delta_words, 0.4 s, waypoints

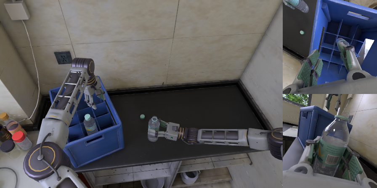R 74 938 587, -97 0 26, 26 0 97, 55. L -220 755 626, 7 100 3, -54 6 -84, 56. Camera 1088, 1 75 67, 100 -1 0

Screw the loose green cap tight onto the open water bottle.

R right 73 near 6 cw 6 tipleft 1 close 4 L right 86 up 1 away 39 tipaway 1 ccw 23 tipright 5
